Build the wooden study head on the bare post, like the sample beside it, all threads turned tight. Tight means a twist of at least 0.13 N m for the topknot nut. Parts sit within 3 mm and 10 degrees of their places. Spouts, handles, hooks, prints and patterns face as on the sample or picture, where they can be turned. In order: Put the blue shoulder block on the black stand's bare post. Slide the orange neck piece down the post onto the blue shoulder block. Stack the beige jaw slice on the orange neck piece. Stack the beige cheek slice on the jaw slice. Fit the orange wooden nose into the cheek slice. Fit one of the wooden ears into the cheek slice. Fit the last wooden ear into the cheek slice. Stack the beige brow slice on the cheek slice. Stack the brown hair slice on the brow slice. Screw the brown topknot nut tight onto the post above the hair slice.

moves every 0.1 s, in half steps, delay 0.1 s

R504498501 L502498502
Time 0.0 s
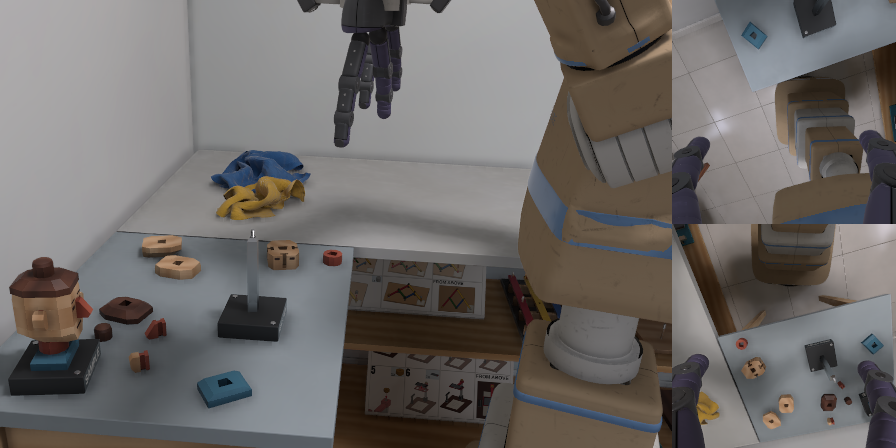C522 R519544480500600500464500407126t500426646i500574647e570473508 L511543425500600500536500593126t500575646i500426647e524469370

B501500503
B502499511
B504498522
B507497533
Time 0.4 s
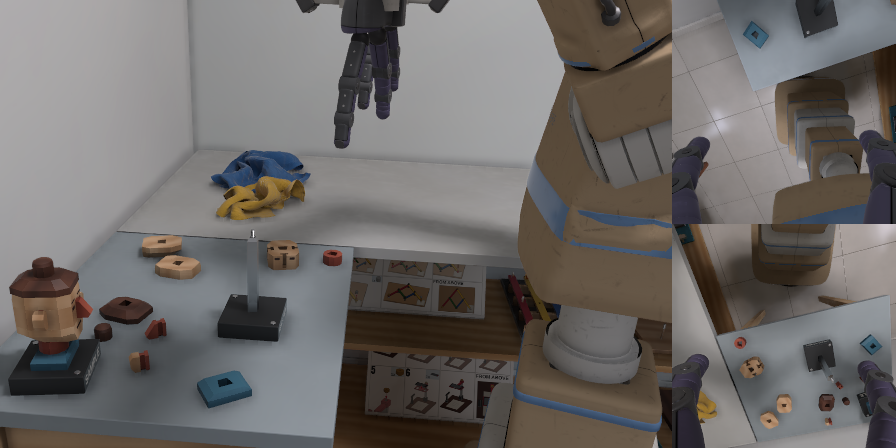C522 R517544478500600500466500406126t500426646i500574647e567473508 L510543423500600500534500594126t500575646i500426647e526469368

B509497544
B511496553
R502498500 B513496562
B515495570
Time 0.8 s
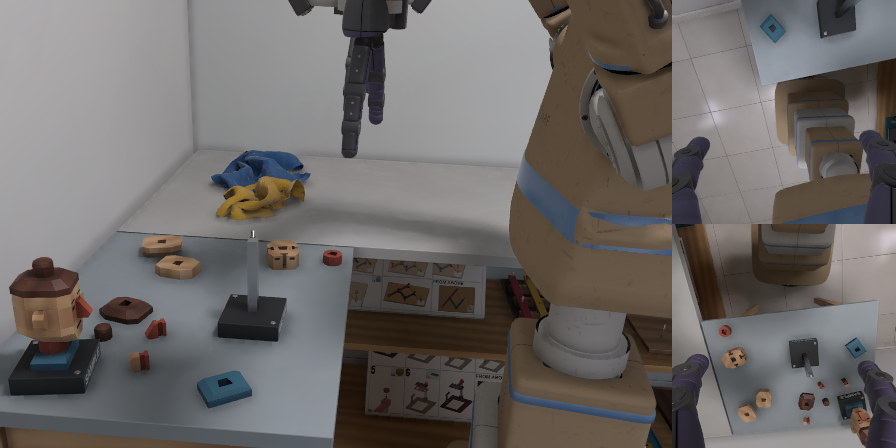C522 R509544469500600500481500402126t500426646i500574647e553473506 L510543413500600500519500598126t500575646i500426647e533469362

B516495576
B516495578
B517495580
B517494582
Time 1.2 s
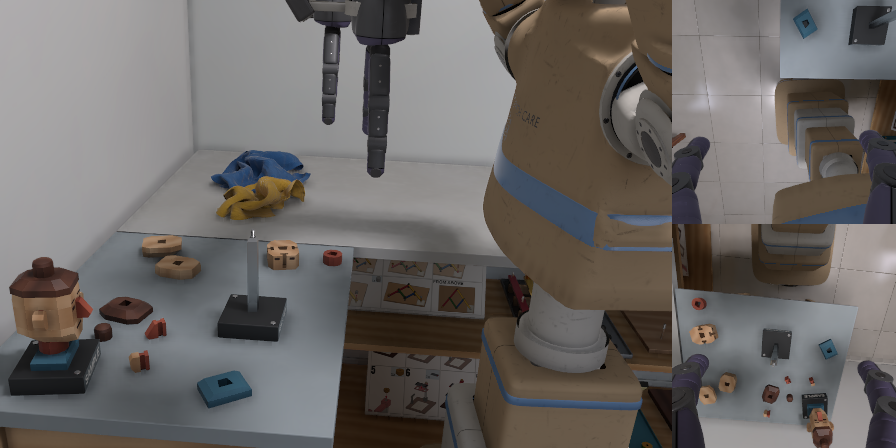C522 R499544452500600500503500400126t500426646i500574647e534473498 L512543399500600500497500600126t500575646i500426647e547469354

B517494582
B516495577
B515495573
B514495569
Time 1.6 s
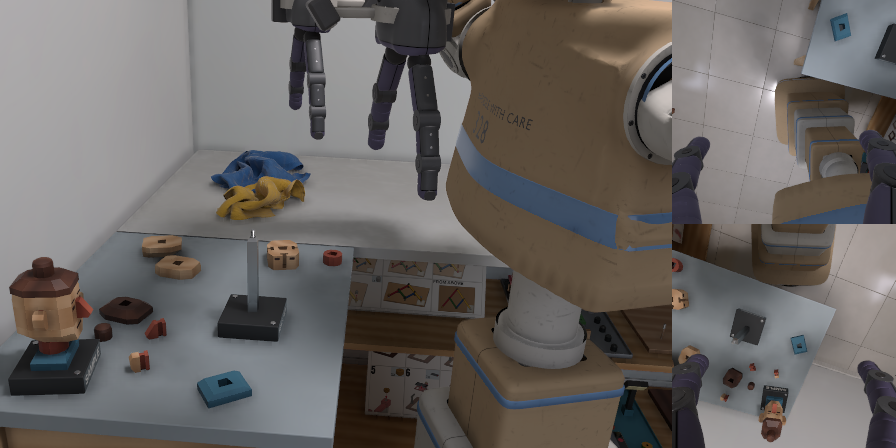C522 R492544434500600501526500404126t500426646i500574647e516473487 L518543385500600500474500597126t500575646i500426647e562469349

B513495562
B511496553
B509497543
B507498533
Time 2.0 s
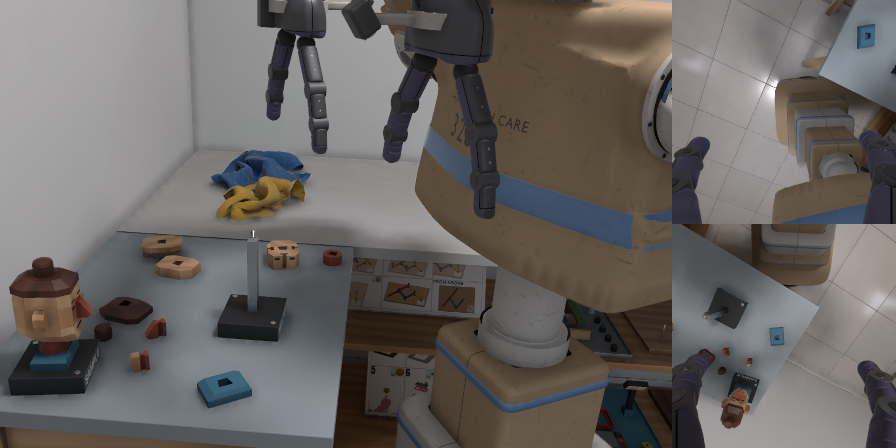C522 R491545421500600501541500409126t500426646i500574647e506473477 L524543377500600500459500591126t500575646i500426647e573469348

B505498522
B502499510
hold
hold
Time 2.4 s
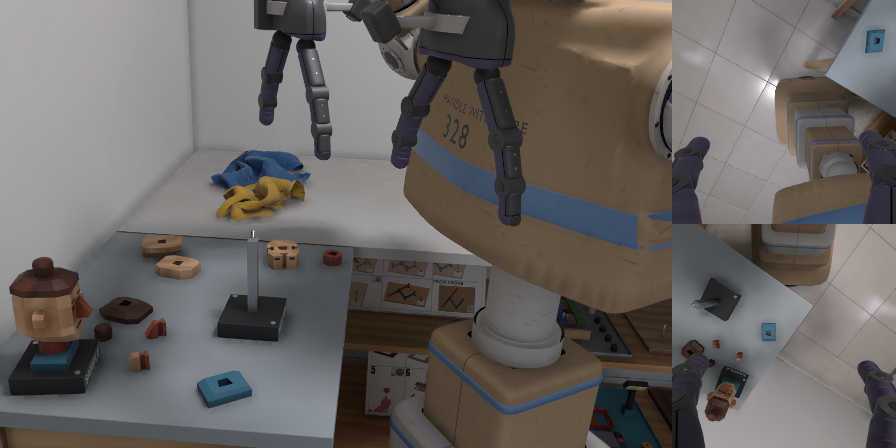C522 R491544418500600500545500411126t500426646i500574647e503473474 L526543375500600500455500589126t500575646i500426647e576469348

hold
hold
hold
E487500
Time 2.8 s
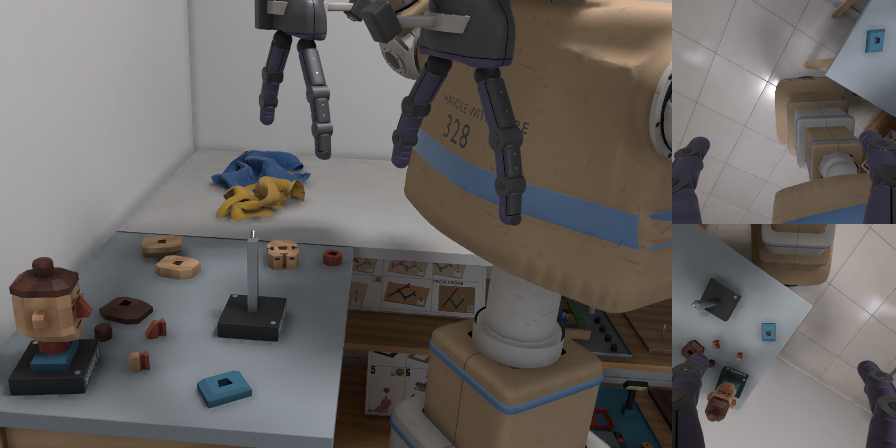C522 R491544418500600500545500411126t500426646i500574647e503473474 L526543375500600500455500589126t500575646i500426647e576469348

E460499
E425498
E394497
E375497
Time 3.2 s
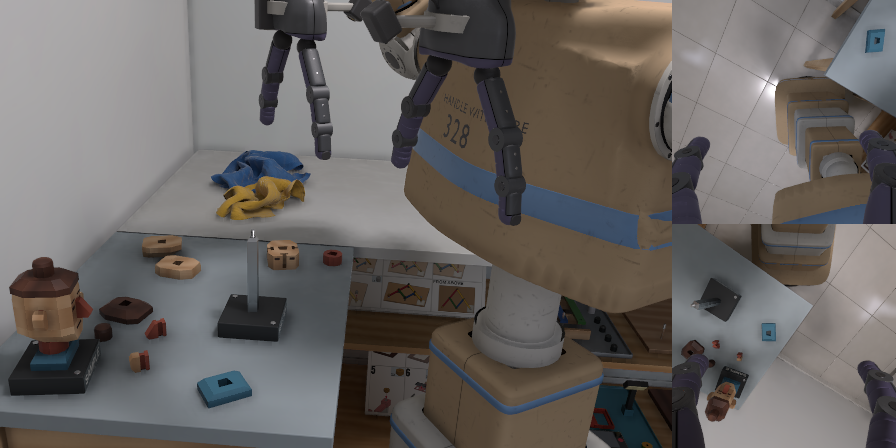C522 R491544418500600500545500411126t500426646i500574647e503473474 L526543375500600500455500589126t500575646i500426647e576469348

E372497
E386498
E415498
hold
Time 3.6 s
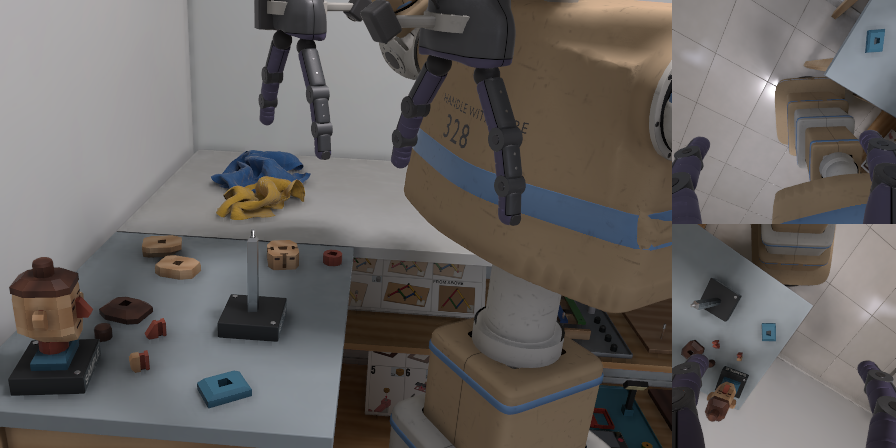C522 R491544418500600500545500411126t500426646i500574647e503473474 L526543375500600500455500589126t500575646i500426647e576469348

hold
hold
hold
hold
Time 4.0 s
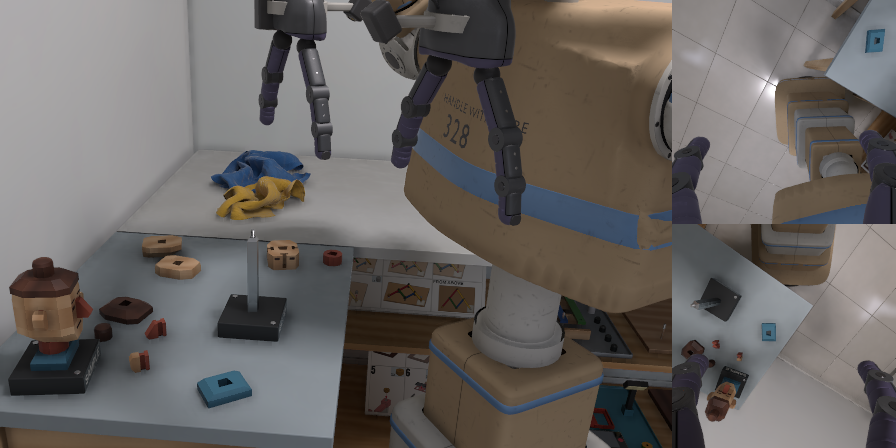C522 R491544418500600500545500411126t500426646i500574647e503473474 L526543375500600500455500589126t500575646i500426647e576469348

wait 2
R495506507500504498500
R486518511502508498500
R469536516503514493500
R456550523504520489500
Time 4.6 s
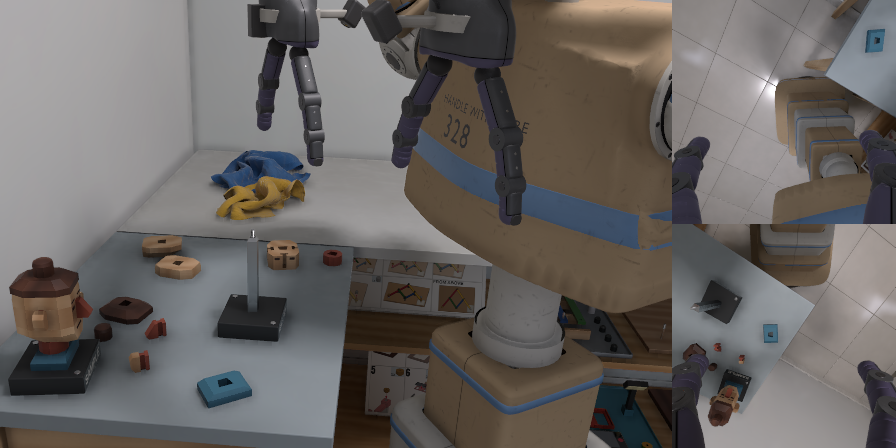C522 R487548419502600501540500408126t500426646i500574647e499475474 L526543375500600500455500589126t500575646i500426647e576469348

R443568530504528487500
R433578534503532485500
R431582534503534485500
R431582534503534485500
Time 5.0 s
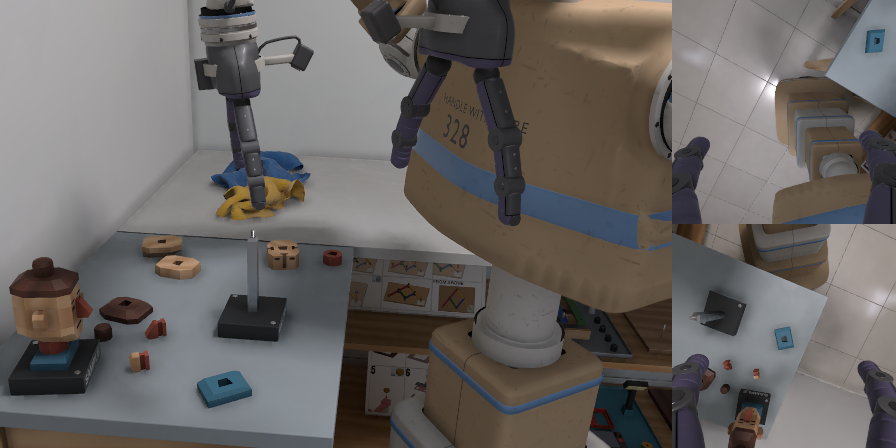C522 R474564425514599502519500402126t500426646i500574647e485486476 L525543375500600500455500589126t500575646i500426647e576469348

R439574533502530487500
R449562529500526488500
R465544519500518492500
R480526512501512496500
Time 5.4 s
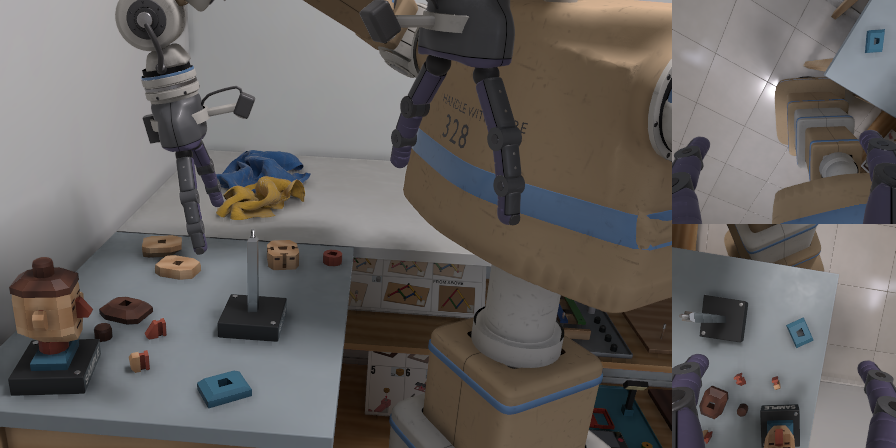C522 R463578430524597500500500400126t500426646i500574647e476497478 L525543375500600500455500589126t500575646i500426647e576469348

R491510506
hold
hold
hold
hold
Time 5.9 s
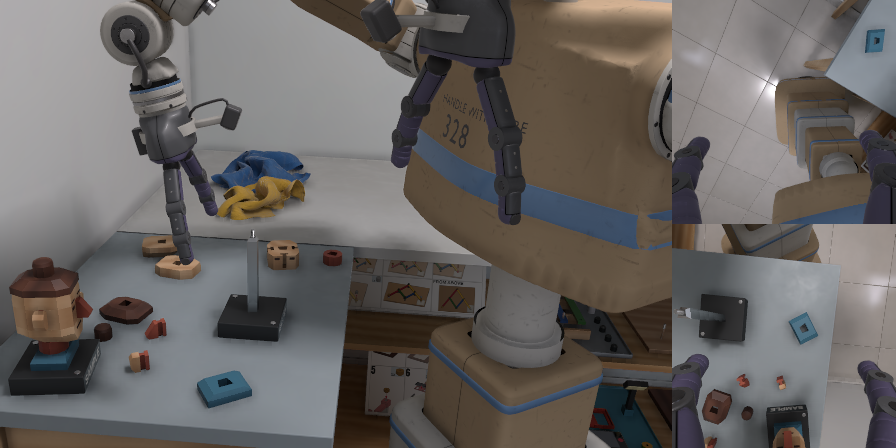C522 R462580431524597500498500400126t500426646i500574647e476498478 L526543375500600500455500589126t500575646i500426647e576469348

R504496501
R507494503
hold
hold
hold
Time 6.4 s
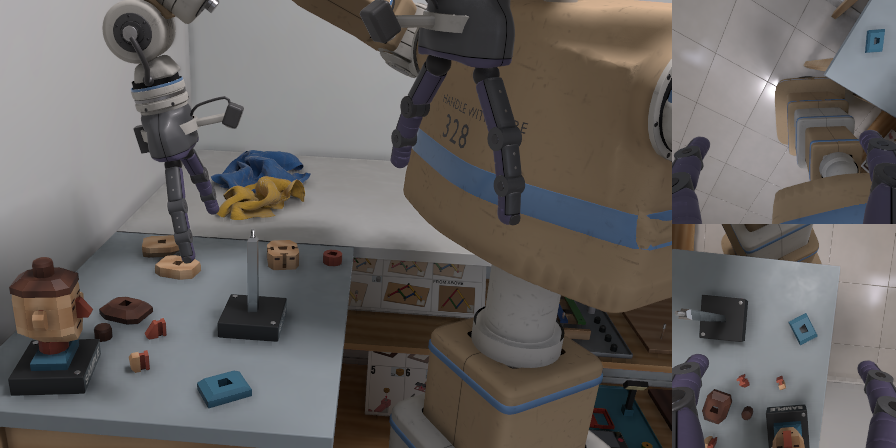C522 R462579431524597500498500400126t500426646i500574647e476498478 L526543375500600500455500589126t500575646i500426647e576469348

R504508499499496504500t500512500i500488500
R509520496498492511500
R515540491498484523500t500511500i500489500
R519560484498476533500t500507499i500490499e500510490
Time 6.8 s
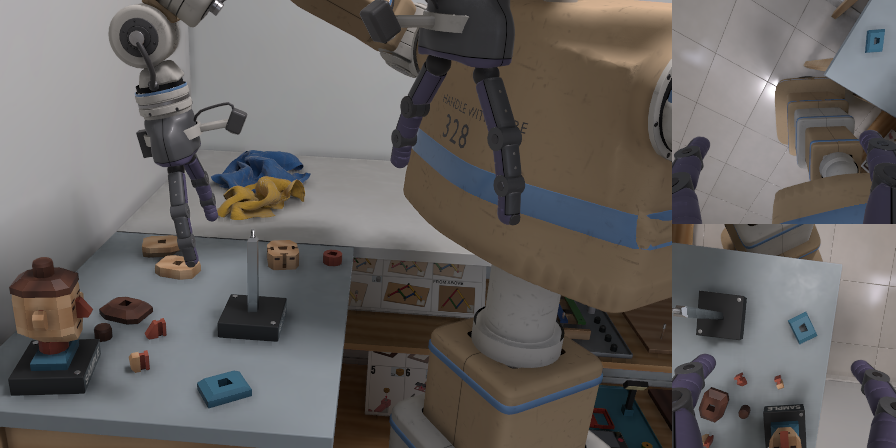C522 R463583430519598500502500400110t500436646i500563647e475499479 L525543375500600500455500589126t500575646i500426647e576469348

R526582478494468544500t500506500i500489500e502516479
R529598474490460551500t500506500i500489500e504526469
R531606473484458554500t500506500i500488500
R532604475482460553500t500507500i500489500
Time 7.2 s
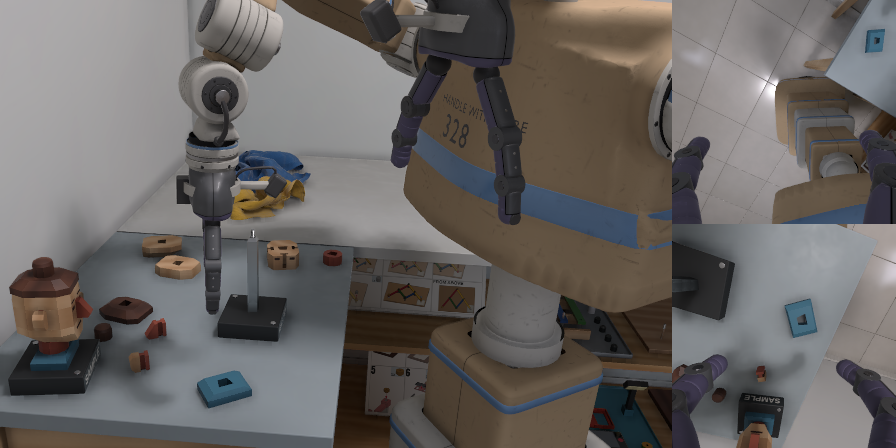C522 R467601425487599497527500404091t500444646i500551647e476504473 L526543375500600500455500589126t500575646i500426647e576469348

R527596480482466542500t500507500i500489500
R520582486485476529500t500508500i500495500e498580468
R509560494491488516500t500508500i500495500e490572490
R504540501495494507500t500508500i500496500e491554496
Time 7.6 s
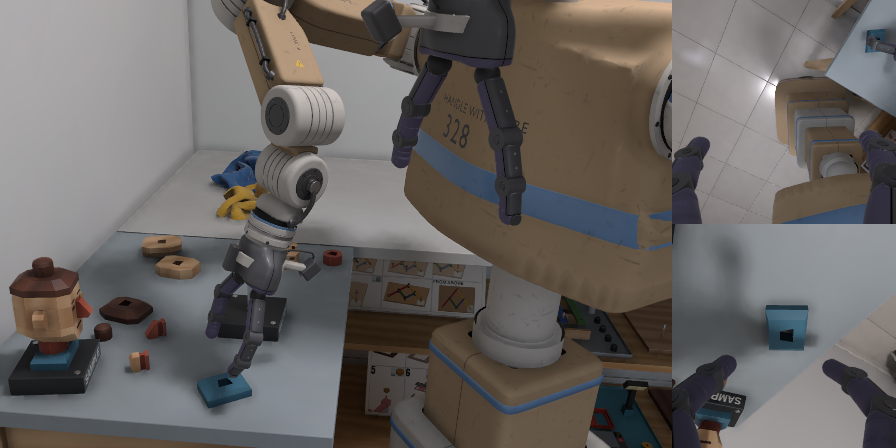C522 R471620420464591481546500411072t500453646i500541647e476519466 L526543375500600500455500589126t500575646i500426647e576469348

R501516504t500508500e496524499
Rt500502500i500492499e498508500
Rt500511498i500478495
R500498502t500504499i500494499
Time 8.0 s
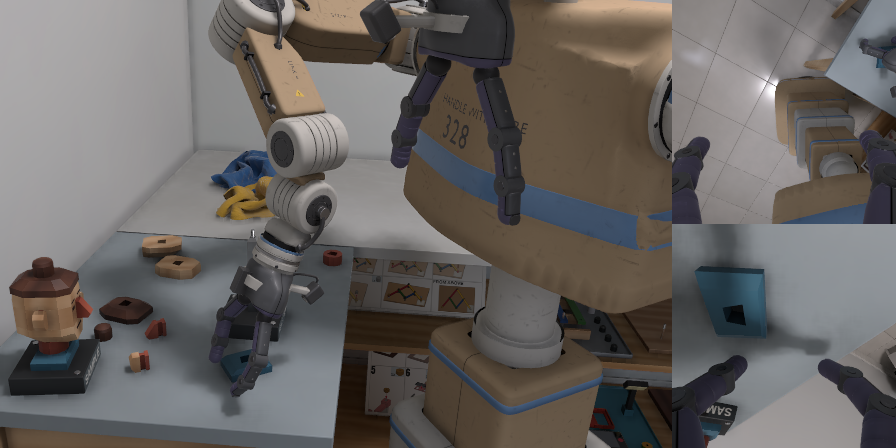C522 R471624420463591480548500412059t500460646i500535646e475521466 L526543375500600500455500589126t500575646i500426647e576469348

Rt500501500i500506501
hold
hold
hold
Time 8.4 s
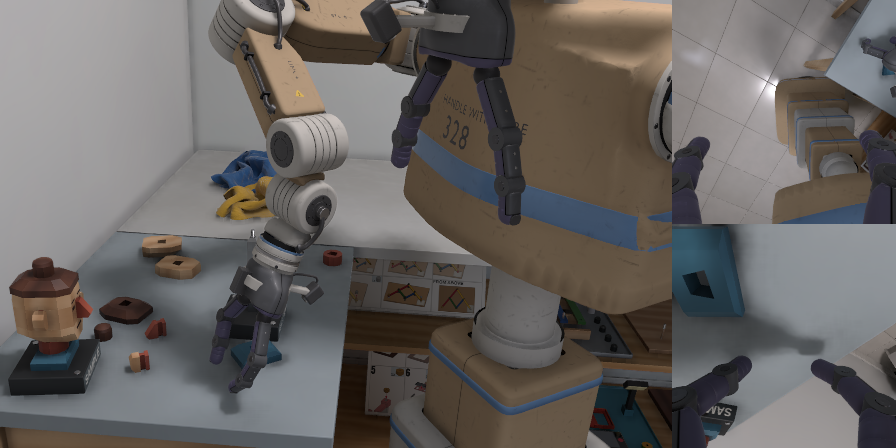C522 R471624420463591480548500412056t500463646i500535647e475521466 L526543375500600500455500589126t500575646i500426647e576469348

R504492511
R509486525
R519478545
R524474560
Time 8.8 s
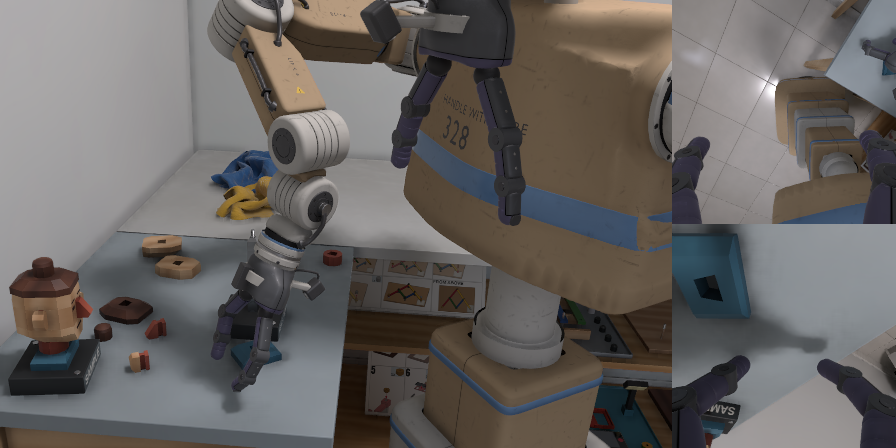C522 R472622424463591479548500412059t500462646i500537647e474519468 L526543375500600500455500589126t500575646i500426647e576469348

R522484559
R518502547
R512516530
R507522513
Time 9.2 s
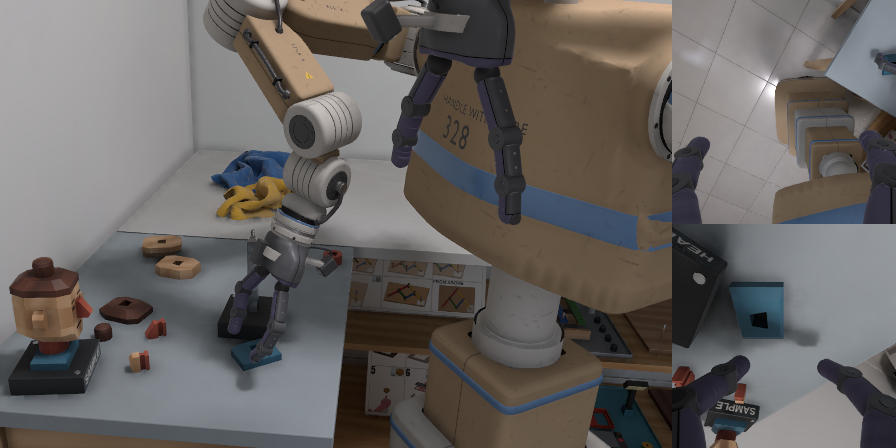C522 R476620434463591479548499412059t500462646i500537647e472519471 L526543375500600500455500589126t500575646i500426647e576469348

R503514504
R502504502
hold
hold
